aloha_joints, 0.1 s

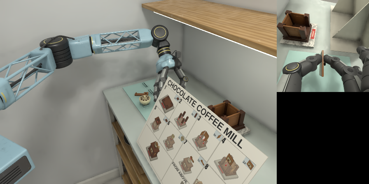R joints -21 89 -89 70 -137 -83 -14, 748 -336 926, -46 -54 -70, -82 57 10, 0, tips 0 -13 175, 30 95 176, 0 9 177, -30 97 176. Torso joints 473. Base. Camera -17 -640 1438, 71 47 -52, 51 -85 -8
[-0.360, 1.549, -1.554, 1.221, -2.384, -1.452, -0.243, 0.00, 0.000, -0.013, 0.175, 0.030, 0.095, 0.176, 0.000, 0.009, 0.177, -0.030, 0.097, 0.176, 0.473, 0.000, 0.000, 0.000]

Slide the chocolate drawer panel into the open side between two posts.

[-0.282, 1.556, -1.583, 1.173, -2.412, -1.456, -0.227, 0.00, 0.000, -0.003, 0.170, 0.030, 0.094, 0.176, 0.000, -0.007, 0.170, -0.030, 0.095, 0.176, 0.473, 0.000, 0.000, 0.000]
